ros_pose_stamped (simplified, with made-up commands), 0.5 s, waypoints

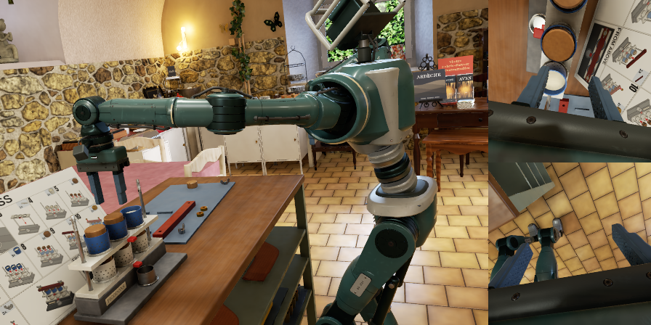R 349 -330 982, 0 0 -100, 0 -100 0, 110. L 435 650 1069, 1 0 -100, 97 26 1, 55. Base. Camera -354 1191 1341, 57 -78 -25, -82 -55 -13
right_pose: {position: {x: 0.3493, y: -0.3295, z: 0.9821}, orientation: {x: -1.000, y: 0.000, z: 0.000, w: 0.000}}
right_gripper: {position: 0.1100}
left_pose: {position: {x: 0.4347, y: 0.6497, z: 1.0691}, orientation: {x: 0.608, y: 0.794, z: 0.003, w: 0.001}}
left_gripper: {position: 0.0550}
base: {forward: 0.0000, left: 0.0000, turn_left: 0.000}

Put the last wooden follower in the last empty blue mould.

right_pose: {position: {x: 0.3494, y: -0.3295, z: 0.9820}, orientation: {x: -1.000, y: 0.000, z: 0.000, w: 0.000}}
left_pose: {position: {x: 0.5209, y: 0.5688, z: 1.0280}, orientation: {x: 0.608, y: 0.794, z: 0.003, w: 0.001}}
base: {forward: 0.0000, left: -0.0001, turn_left: 0.000}
